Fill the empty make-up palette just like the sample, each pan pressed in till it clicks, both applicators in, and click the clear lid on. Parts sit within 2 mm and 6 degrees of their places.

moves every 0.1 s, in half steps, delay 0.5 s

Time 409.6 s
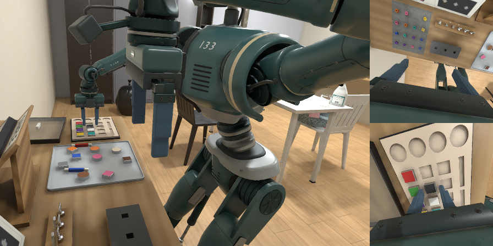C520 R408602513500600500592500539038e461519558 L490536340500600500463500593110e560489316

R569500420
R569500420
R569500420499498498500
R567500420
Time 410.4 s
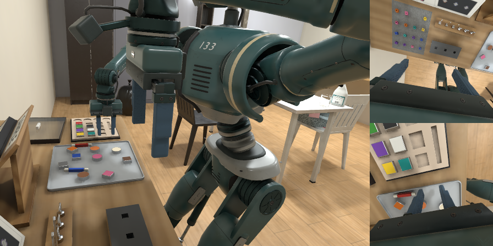C520 R436599479500600500592500540038e448519548 L490536340500600500463500593110e560489316

R547502445499498498500
R537502456
R523504471
R514504483
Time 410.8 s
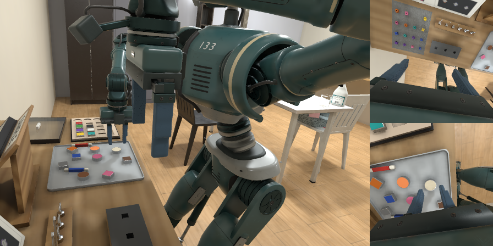C520 R450599461500600500592500540038e435520531 L490536340500600500463500593110e560489316

R506504492
hold
hold
hold
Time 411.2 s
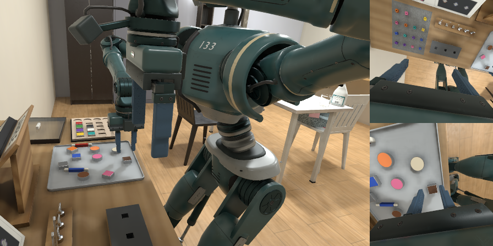C520 R458600451500600500591500541038e429523517 L490536340500600500463500593110e560489316

hold
R499514498
R499528498
R499528498
R498520501
R500512500
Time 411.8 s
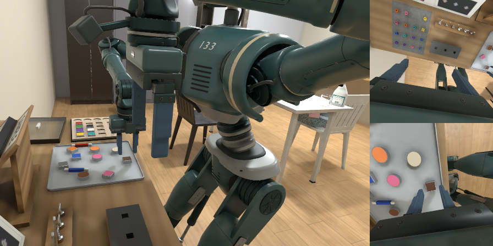C520 R459600450501600500591500541038e429524516 L490536340500600500463500593110e560489316

R500508500
hold
hold
R500500500500500500479
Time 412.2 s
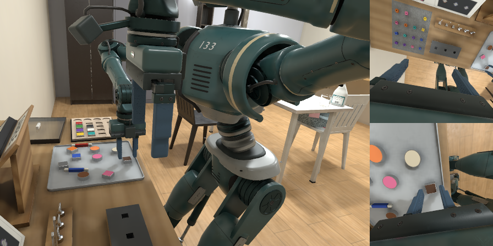C520 R459605450501600500591500541038e429527515 L490536340500600500463500593110e560489316

hold
hold
hold
hold
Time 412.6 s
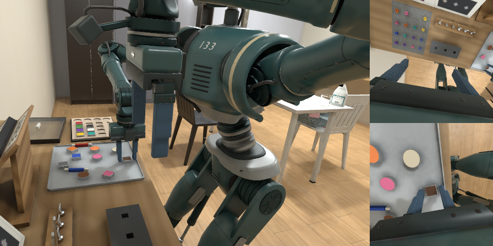C520 R459607450501600500591499541038e429528515 L490536340500600500463500593110e560489316

hold
R500488500
R499474502
R487462518
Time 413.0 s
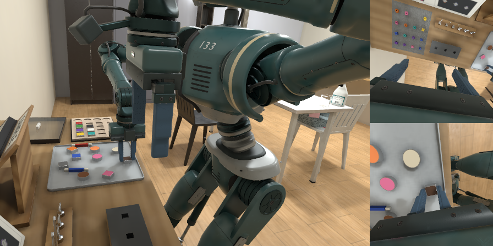C520 R459607450501600500591499541026e429528515 L490536340500600500463500593110e560489316

R472456539
R455470561e535466584
R442490575e548474594
R435498583501502502500e560482599
R435500583
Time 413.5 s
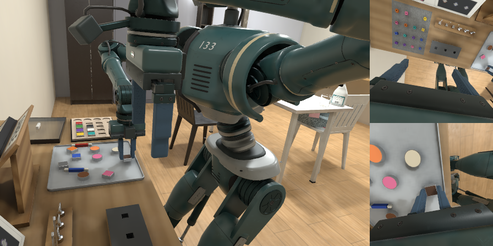C520 R458603451501600500591499541026e430524518 L490536340500600500463500593110e560489316

R435500583
R435500585
R435500585
R435500583
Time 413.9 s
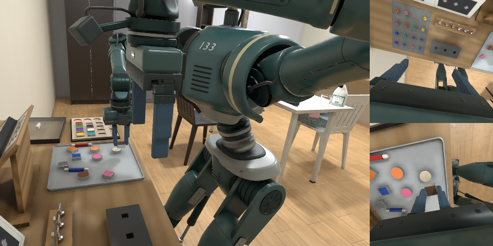C520 R447598465501600500591500541026e440519538 L490536340500600500463500593110e560489316

R435500583500502500500
R435502583
R435502585
R436500583
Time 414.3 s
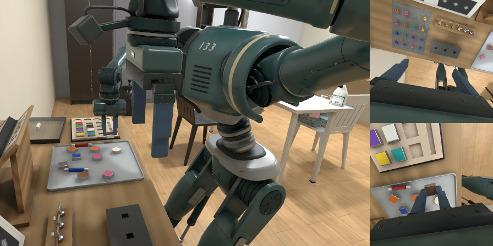C520 R433598484500600500592500540026e454518553 L490536340500600500463500593110e560489316

R439500578
R444502572
R455508559501502502500
R465512543
